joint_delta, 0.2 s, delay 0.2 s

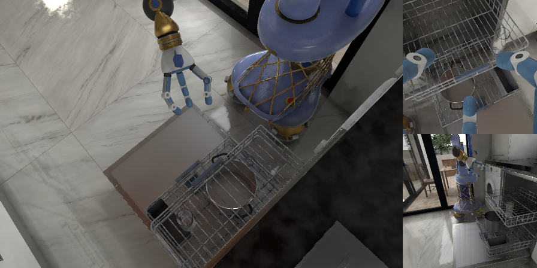R joints 17 37 12 83 52 58 19, 654 100 894, 29 72 -63, 65 -63 -43, 72, tips 0 -51 147, 35 20 147, -35 20 147. Torso joints 370. Camera 879 436 1574, -25 -34 -91, -74 67 -5

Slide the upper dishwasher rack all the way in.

R373451435490400416699464t500518500i482490500m518490500
